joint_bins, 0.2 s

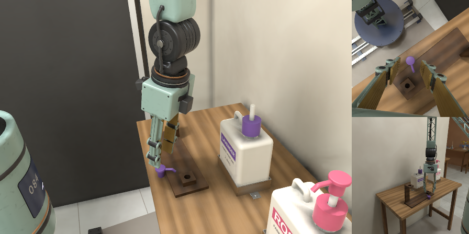R joints 2 42 139 45 11 -5, 479 27 93, -15 14 -98, 68 74 0, 60. Torso joints 154. Camera 408 -598 578, 16 84 -51, 97 -23 -7

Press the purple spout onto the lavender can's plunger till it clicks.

128 128 128 127 128 129 86 128
